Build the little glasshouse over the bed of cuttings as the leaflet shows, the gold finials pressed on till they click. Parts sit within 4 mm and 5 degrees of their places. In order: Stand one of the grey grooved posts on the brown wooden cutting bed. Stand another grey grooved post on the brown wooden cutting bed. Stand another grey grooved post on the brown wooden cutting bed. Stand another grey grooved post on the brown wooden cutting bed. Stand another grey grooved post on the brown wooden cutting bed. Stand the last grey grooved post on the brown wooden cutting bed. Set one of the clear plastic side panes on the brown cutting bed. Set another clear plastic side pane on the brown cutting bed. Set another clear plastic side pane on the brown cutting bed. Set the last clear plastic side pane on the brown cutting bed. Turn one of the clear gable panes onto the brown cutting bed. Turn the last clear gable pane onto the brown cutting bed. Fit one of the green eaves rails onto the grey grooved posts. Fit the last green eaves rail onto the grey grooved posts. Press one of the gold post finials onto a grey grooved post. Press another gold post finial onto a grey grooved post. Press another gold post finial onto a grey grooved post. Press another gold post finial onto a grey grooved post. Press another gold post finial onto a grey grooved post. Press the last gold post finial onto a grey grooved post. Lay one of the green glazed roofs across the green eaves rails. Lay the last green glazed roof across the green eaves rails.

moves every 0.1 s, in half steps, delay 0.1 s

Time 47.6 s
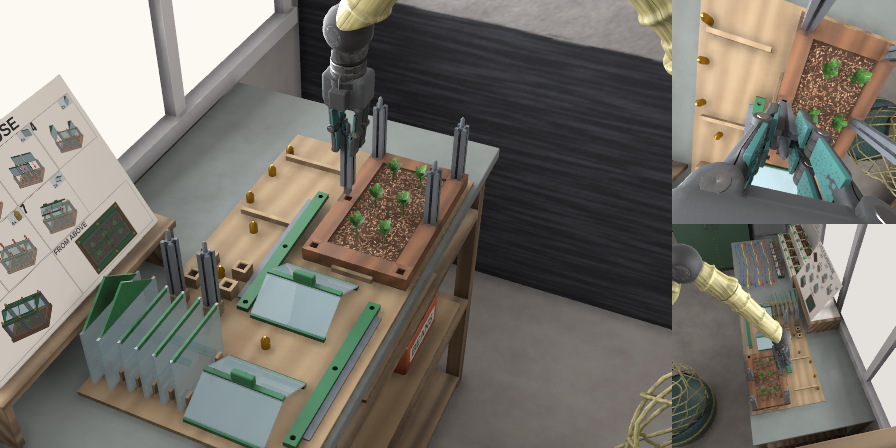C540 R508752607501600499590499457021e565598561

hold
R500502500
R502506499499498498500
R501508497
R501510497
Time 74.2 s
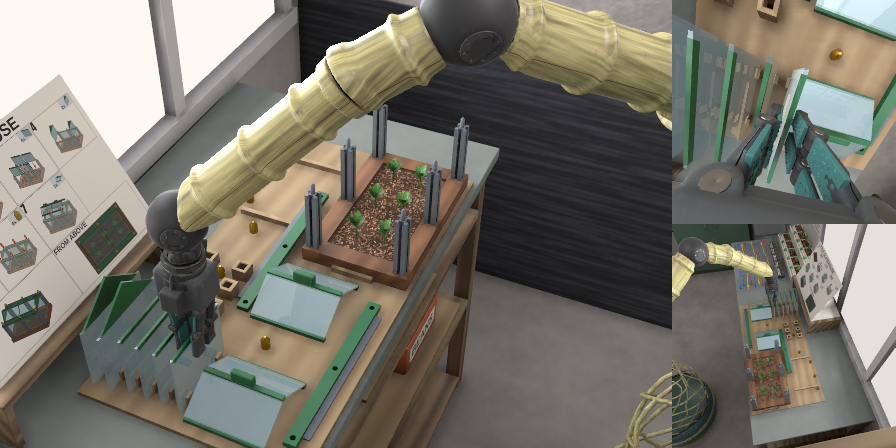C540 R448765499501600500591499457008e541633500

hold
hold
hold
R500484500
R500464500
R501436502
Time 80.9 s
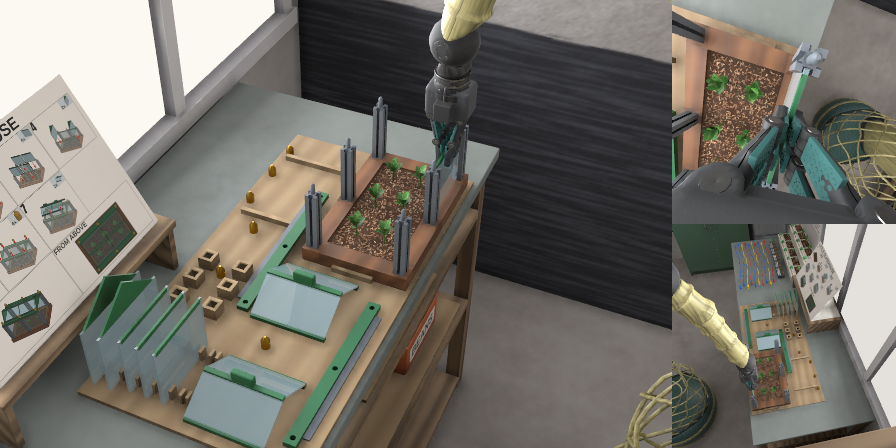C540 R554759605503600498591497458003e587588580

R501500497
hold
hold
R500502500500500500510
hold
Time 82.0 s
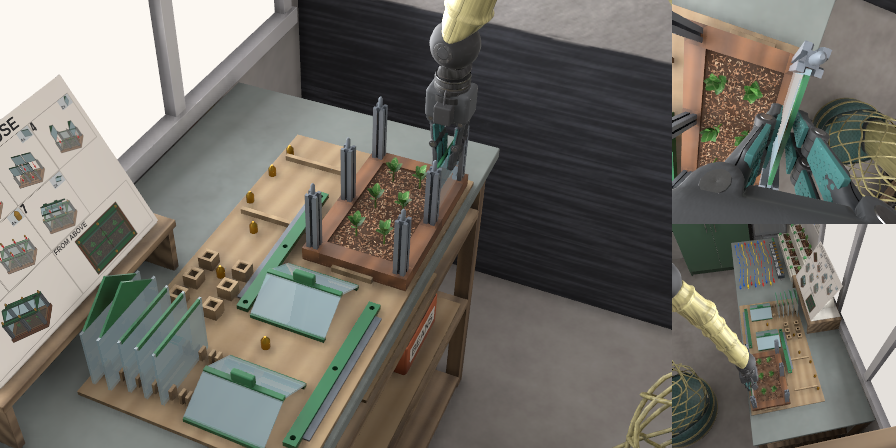C540 R554759605502600498591497458016e586588581

R500458500
R498434497
R492422488
R470430470e533464446
R447448451e507478442
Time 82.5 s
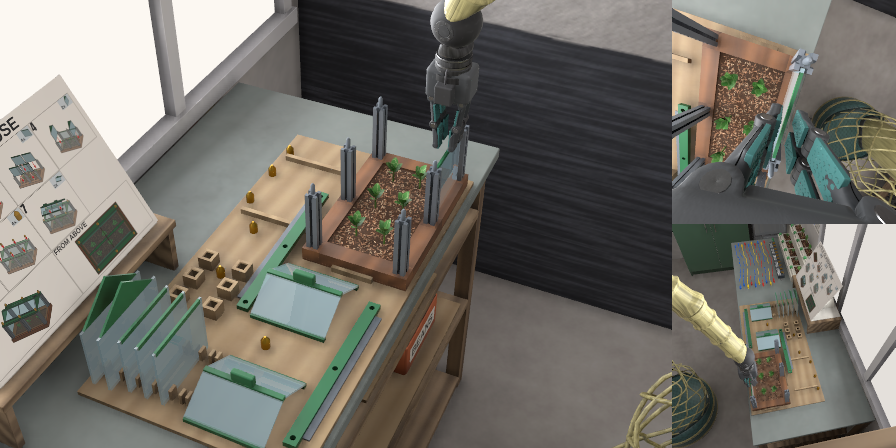C540 R553747604502600499591498458016e594580573

R430470436e478492440
R419488427e462504441
R417498424e456512446
R419502424
R418504423
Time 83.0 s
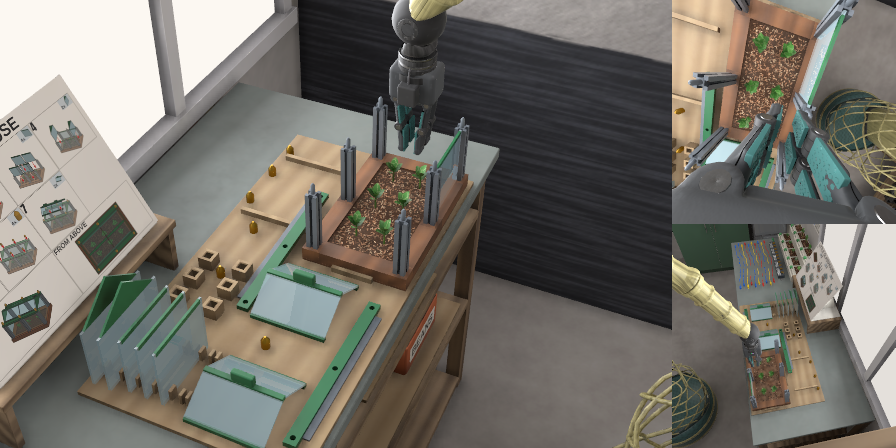C540 R535739587503600499591497458016e589579556

R417506424
R417506424
R417504424
R418504423e462526455
R418504423499500503500
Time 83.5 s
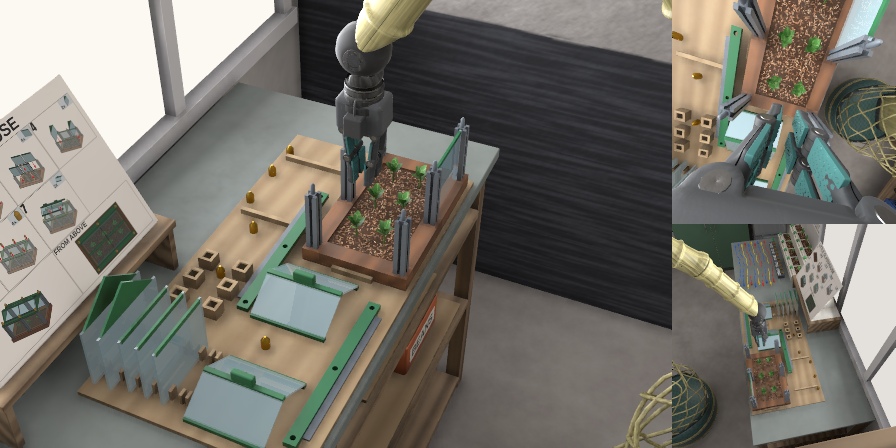C540 R512740567503600499591497458016e576585540

R418504425
R418504425
R417504424
R417504424
R417506424
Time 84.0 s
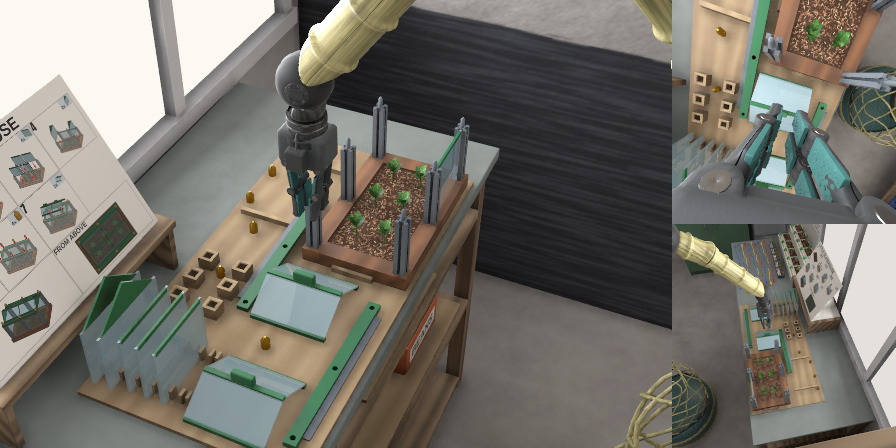C540 R490741546502600500590498457016e566593525

R418504425
R418504425e465542463
R418504425
R419504424
R419506424
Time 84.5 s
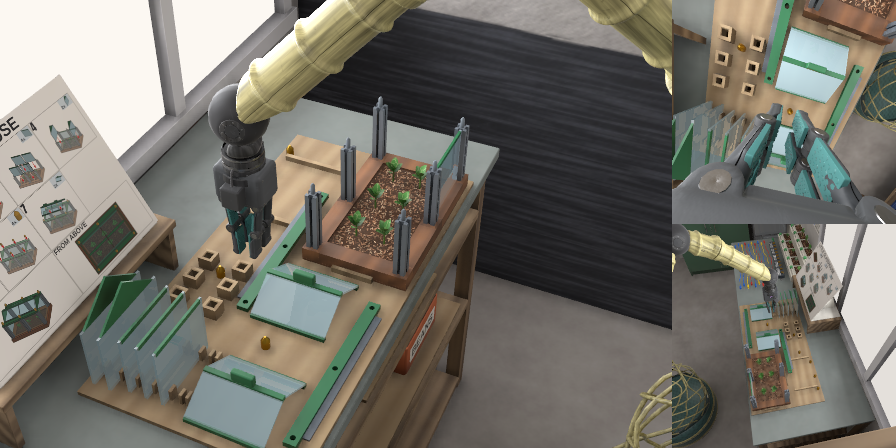C540 R467742526502600500590498457016e556606513

R418510425
R419518427
R429534435
R442548447
R465550470
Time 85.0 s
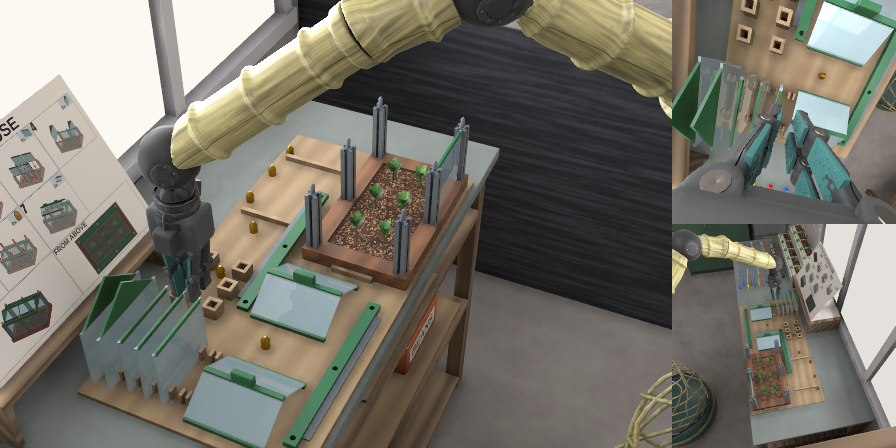C540 R446746506502600500590498457016e546623503

R486544490
R498524501
hold
R501500502
hold
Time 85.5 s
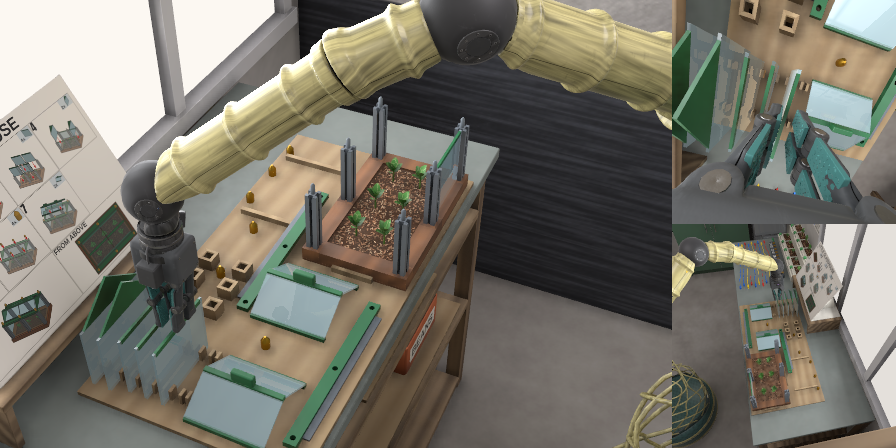C540 R441755502502600500590498457016e541632501

hold
hold
R500512500
R500526500499500503500
R500540500
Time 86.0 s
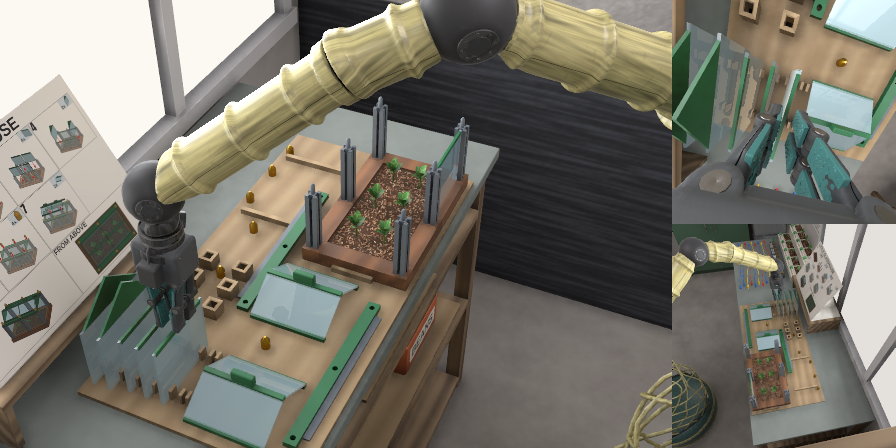C540 R441756502502600500590499457016e541633501

R500540500500500500500
R500532500
R500522500
R500510500
hold
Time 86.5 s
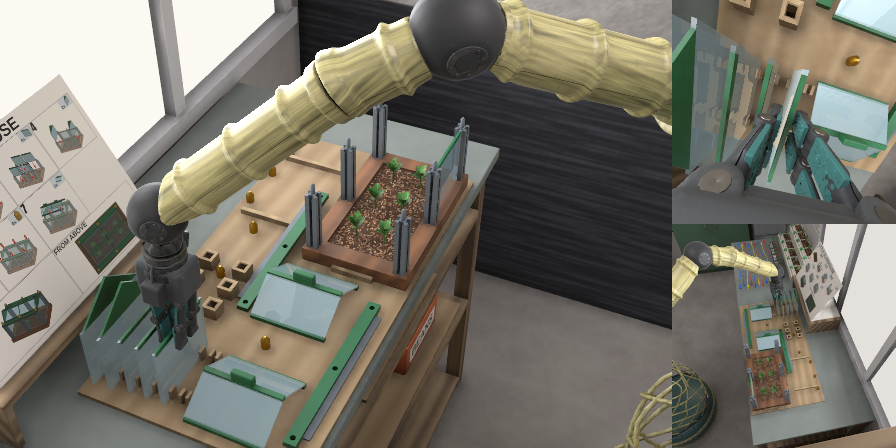C540 R441765502501600500590499457016e538638501

hold
R502498499500500500484
hold
hold
R500500500
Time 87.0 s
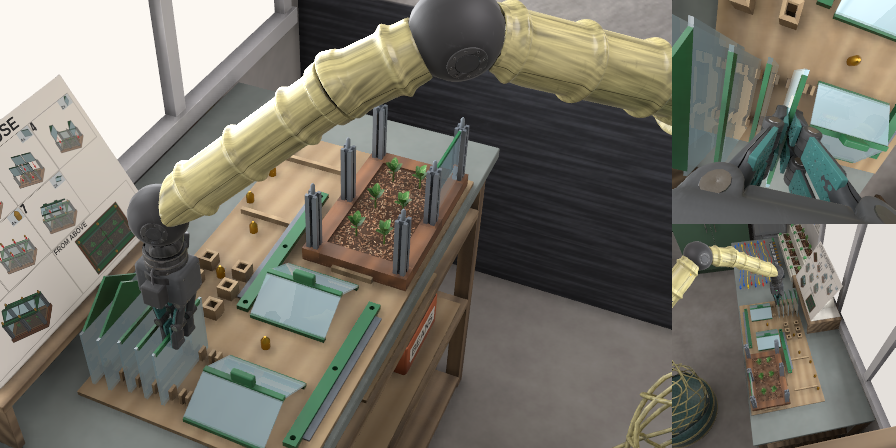C540 R441766502501600500590499457004e538638501

hold
hold
R500484500
R500466500
R500440500
R505422504
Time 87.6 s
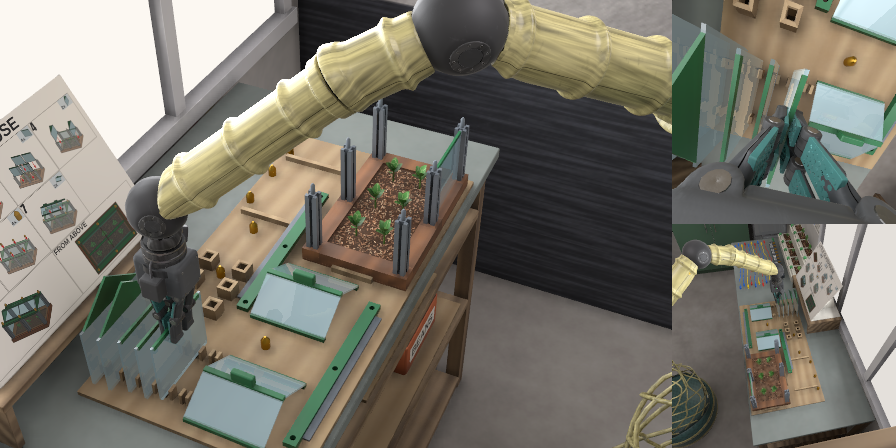C540 R441761502501600500590499457003e539636501

R516416523
R528424544
R539440565e531434539
R547452579
R552462588
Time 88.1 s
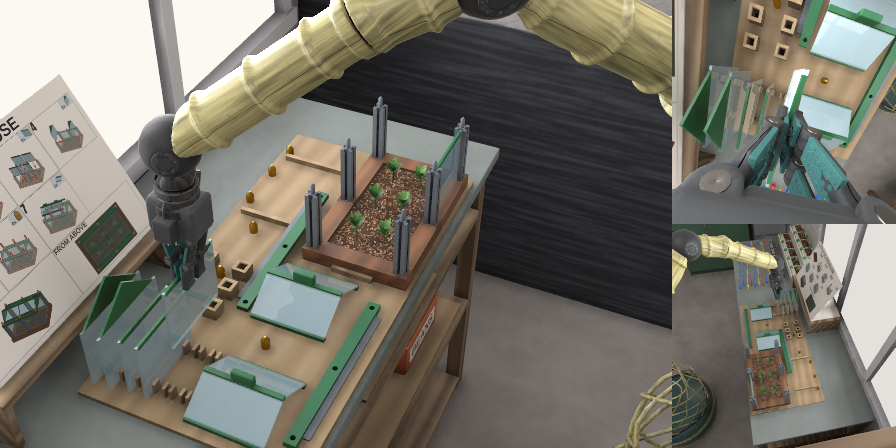C540 R448742513500600500590499457003e547620506

R555468588
R555472588
R555474588
R555474588
R555472591
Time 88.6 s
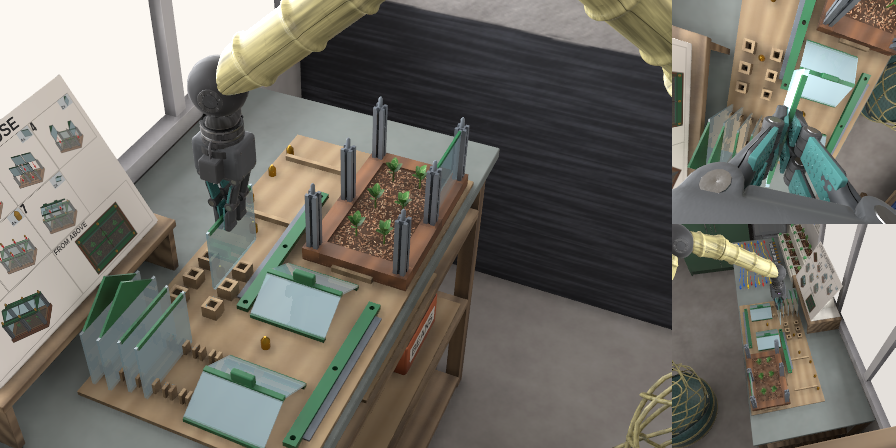C540 R463734537501600499591499458003e556605519

R555470588
R555472588e534462554
R554472589e535464556
R554472589e535466551
R555472588e537470550
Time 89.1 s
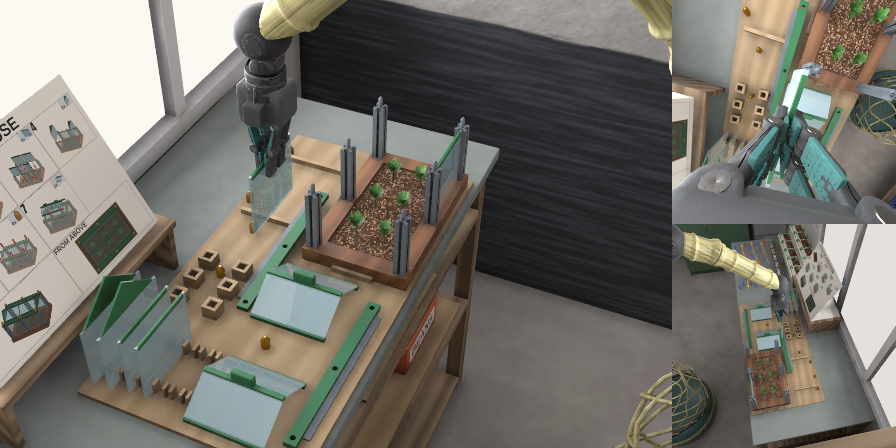C540 R478726562501600499591499458003e565594534

R554472587e538472549
R555472588e538474549
R555472588e538474549
R555472588e540478548
R555472588e542480547
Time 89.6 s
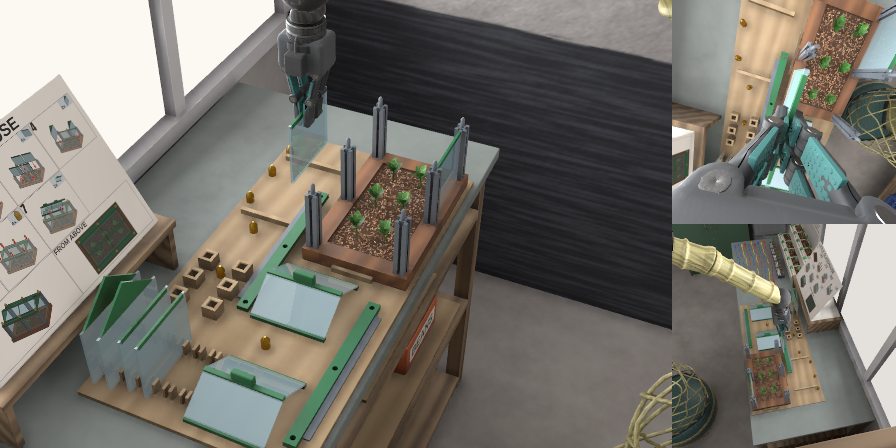C540 R493719586501600499591499458003e576585548

R555472588e542482547
R555472588e542482547
R555476588e540486548
R555482588e537490547
R551496582e527498547
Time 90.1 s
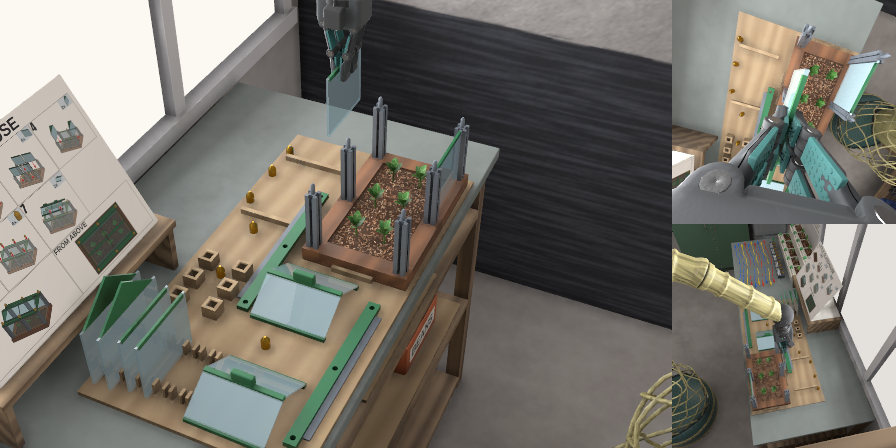C540 R508713610501600498591499458003e588580562

R544516572e516506545
R527542547e494516538
R512560521502500499500e478522527
R503558505
R500544500
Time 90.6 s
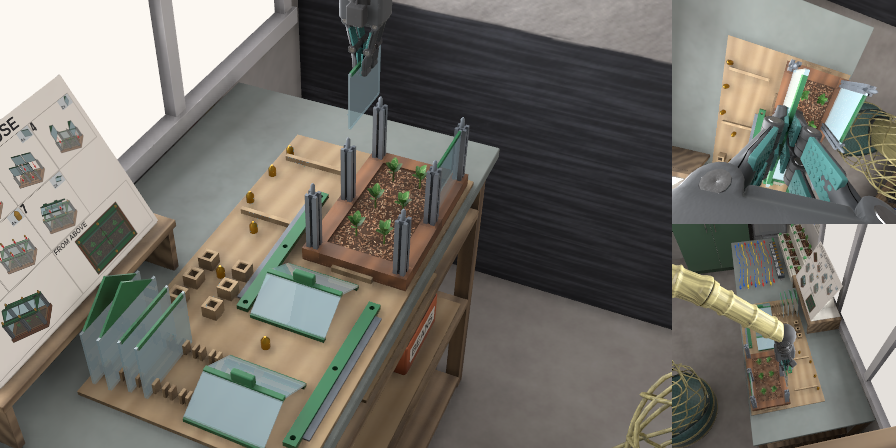C540 R516722623502600499591498458003e590583574

R502522499
hold
R501498497
hold
hold
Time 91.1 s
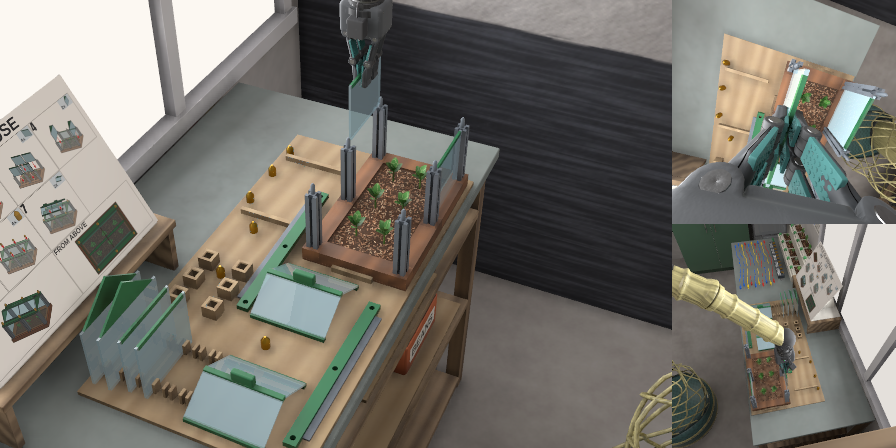C540 R516727623501600499591498458003e587585575

hold
R502500499
R502504499
R499508498
R499508498
R500508500
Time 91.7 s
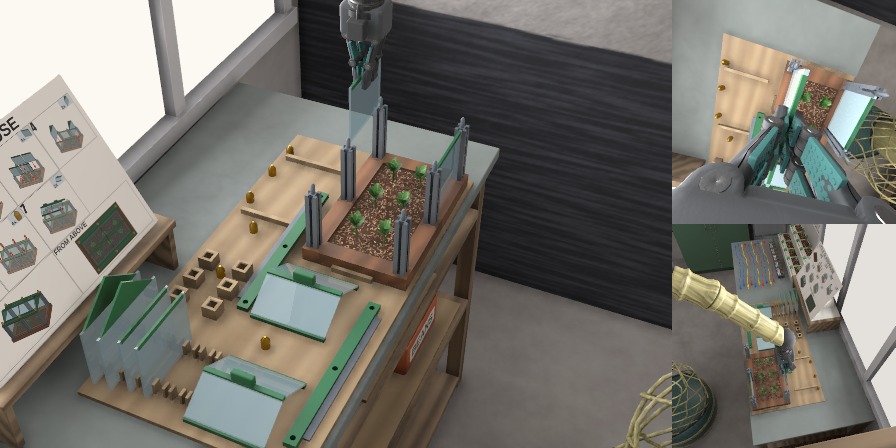C540 R516728623501600499591498458003e586586575

R502508499
R501506497
R501506497
R502508499
R500508500
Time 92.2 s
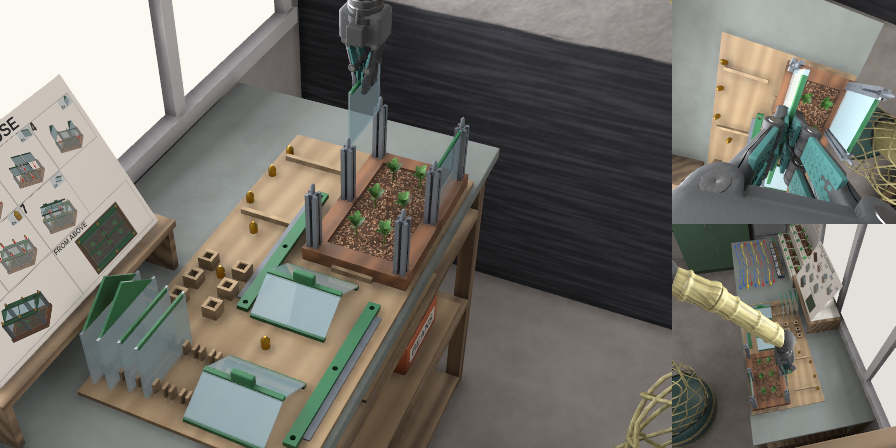C540 R516730623501600499591498458003e585587576

R500506500
hold
hold
hold
hold
R499514498
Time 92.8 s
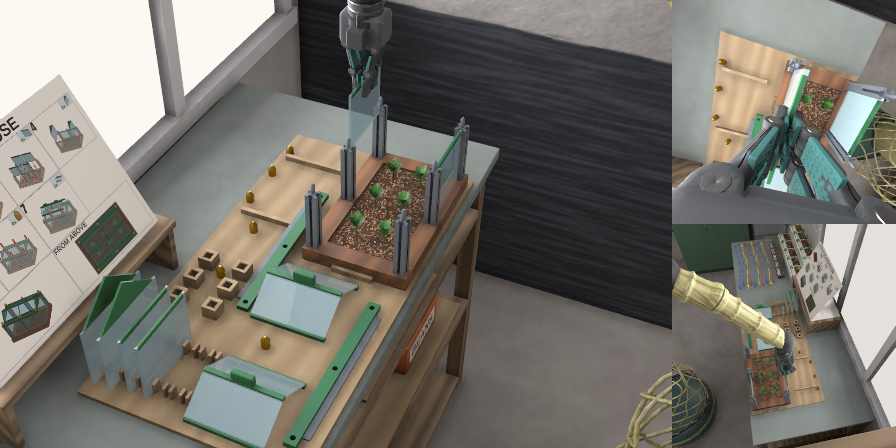C540 R516732623501600499591498458003e584588577

R499532498
R500552500
R502564499
R502568499e474534530
R502566499e474536530
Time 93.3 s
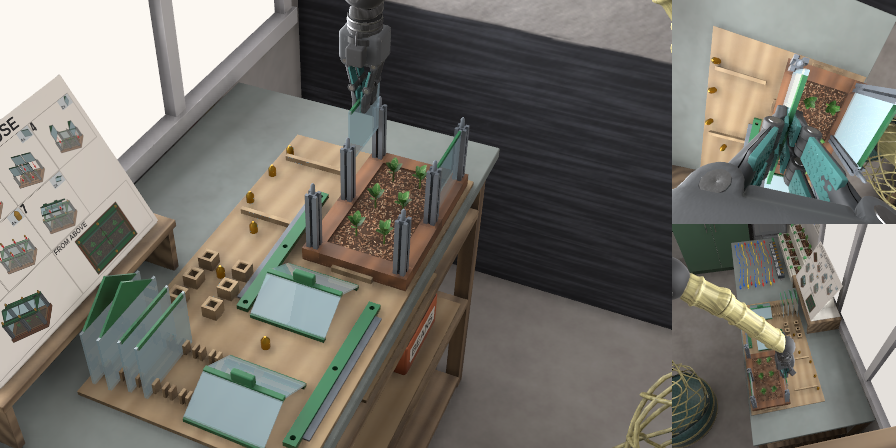C540 R516742623502600499591498458003e579593579

R502562499e472536524
R500554500e475532517
R500538500e482522512
R502522499e491512508
Re496506505
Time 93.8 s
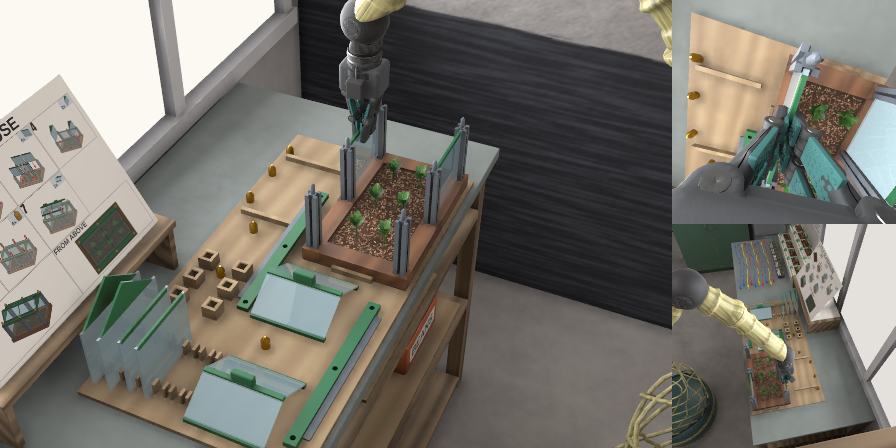C540 R516758623502600499591498458003e572602585

R501500497
hold
hold
R500500500500500500510
hold
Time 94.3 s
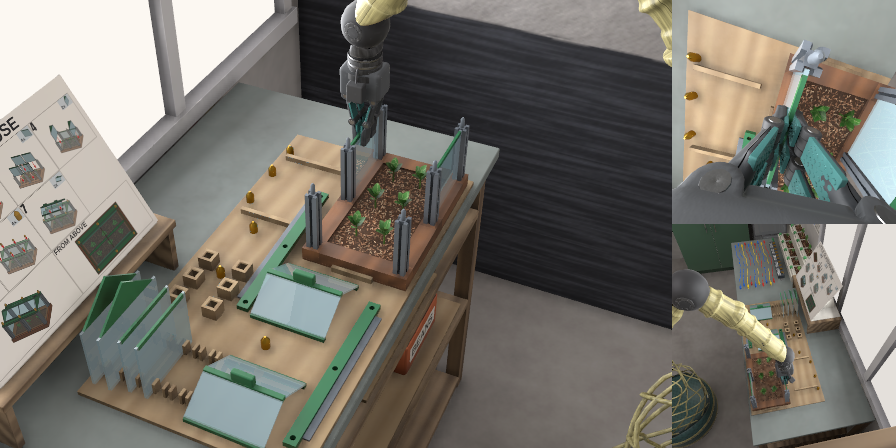C540 R516759623501600499591498458003e572602586

hold
hold
hold
hold
R501496497
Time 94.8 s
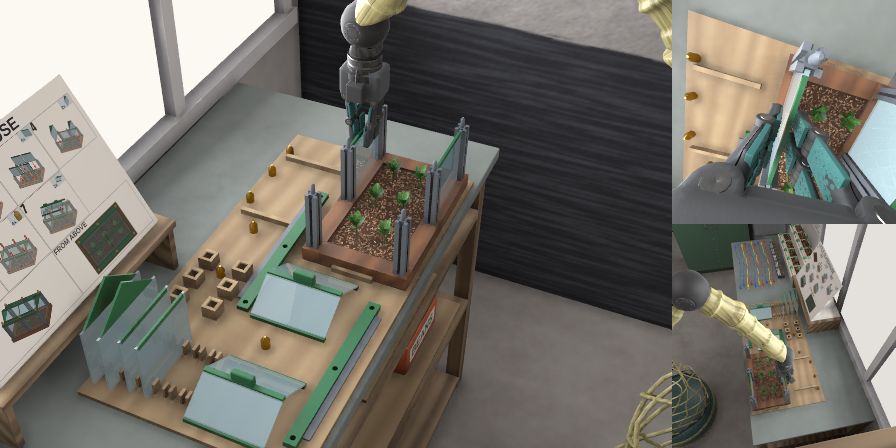C540 R516759623501600499591498458016e572602586

R501480497
R501458497
R499432496
R494418487
R475428464
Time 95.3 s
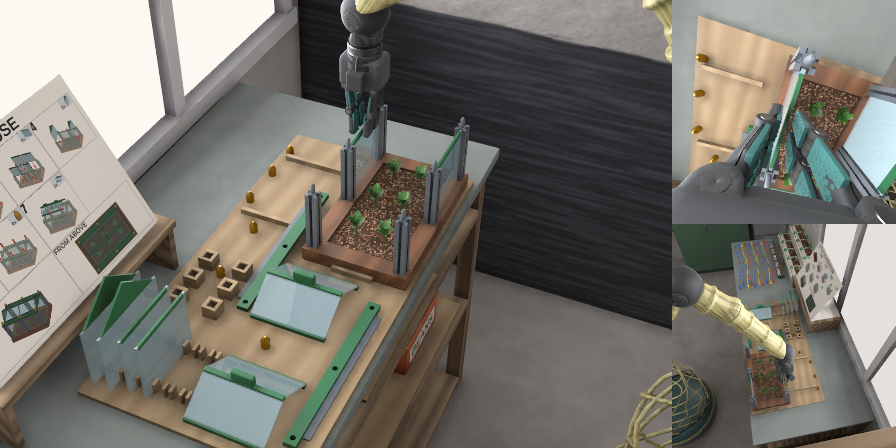C540 R516751623501600499591498458016e576597583

R458448439
R445472419
R436488410
R436498406
R435502404e467512445
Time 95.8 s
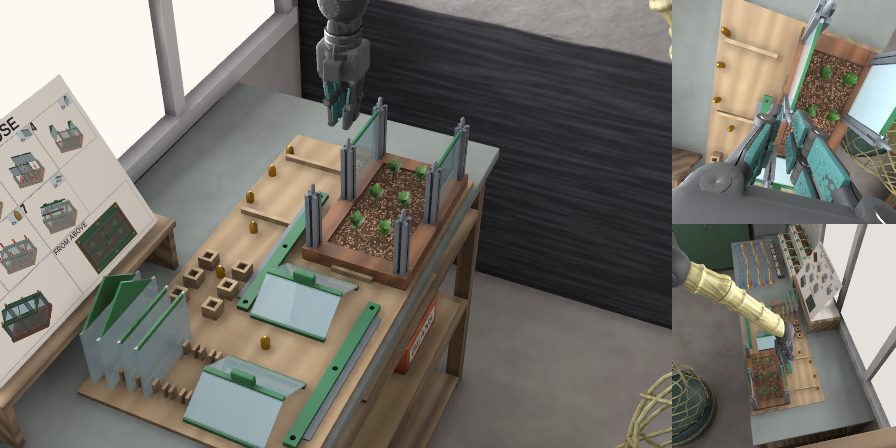C540 R504739606502600499591498458016e574592567

R435506404
R436504406
R436504406
R436504406
R436504406
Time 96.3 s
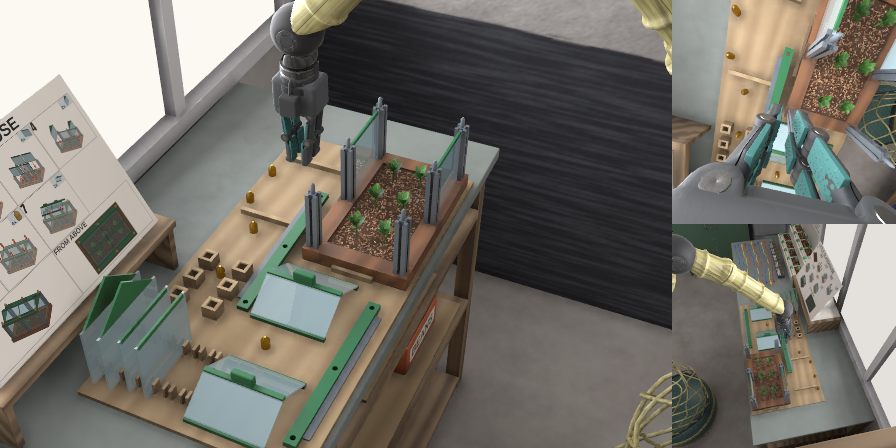C540 R486740581502600500591498458016e564596549

R436504406
R436506406
R436504406e473528450
R436504406
R437504407
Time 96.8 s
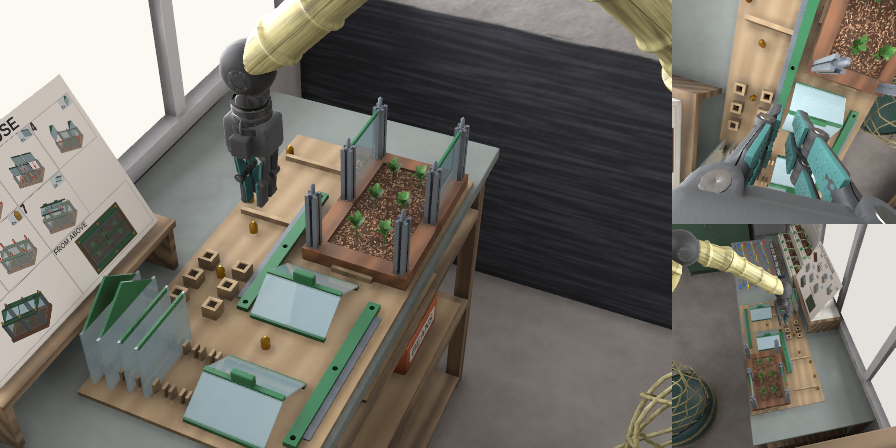C540 R469741555502600500590498457016e555604533

R437504407
R437504405
R436504406
R436506406
R437510407
